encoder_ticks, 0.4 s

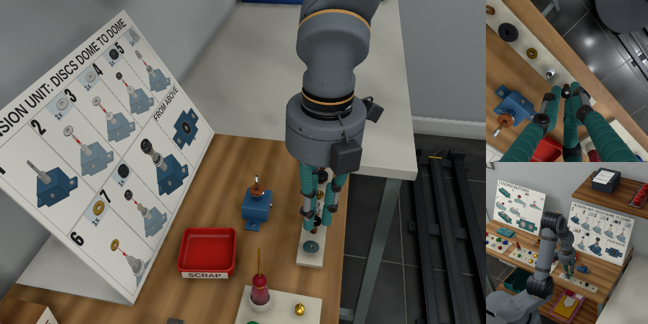R joints 21 -30 33 125 -6 25 -88, 510 -12 45, 0 0 -100, -100 0 0, 18. Torso joints 796. Camera 494 448 529, 21 -74 -63, -97 -23 -4
2291,1709,2425,3470,1977,2335,1046,18,796

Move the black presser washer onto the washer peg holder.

2293,1707,2462,3473,1991,2288,1055,9,796
